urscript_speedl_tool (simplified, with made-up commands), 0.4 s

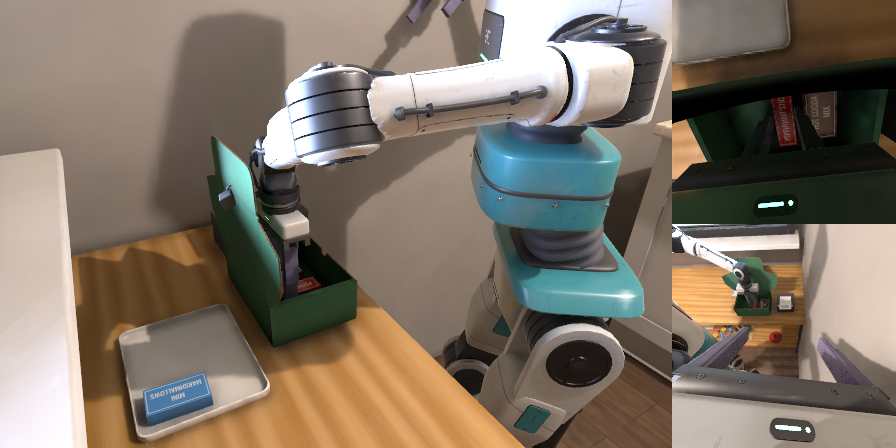R 210 62 1159, -62 68 -39, -40 15 90, 128. L -94 502 715, 0 100 0, -48 0 87, 39. Base. Camera 524, 0 46 89, 100 0 0

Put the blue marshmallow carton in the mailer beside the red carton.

right: speedl(in_tool([0.000, 0.000, 0.000, 0.00, 0.00, 0.00]), a=5)
right: rq_move(0)
left: speedl(in_tool([0.000, 0.000, -0.014, 0.00, 0.00, 0.00]), a=5)
left: rq_move(155)
set_base([0.000, 0.000, 0.000])
